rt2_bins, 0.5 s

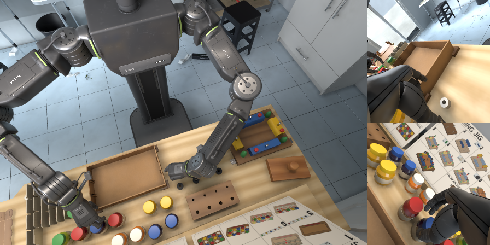R 540 -330 74, 0 1 -100, 96 28 1, 34, tips 12 16 104, 20 62 105, 5 63 105, -9 34 56, -18 33 50. L 483 -13 24, 0 0 -100, 38 92 0, 58, tips 13 9 104, 13 -88 104, 5 -36 63, -9 -34 55, -18 -32 50. Base. Camera 658 -36 845, -42 14 -90, 34 94 -1

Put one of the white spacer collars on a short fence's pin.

0 128 128 128 128 128 128 145 128 128 128 128 128 128 128 128 128 128 128 128 128 128 128 128 128 121 128 128 128 175 128 115 128 128 145 128 128 128 128 128 128 128 128 128 128 128 128 128
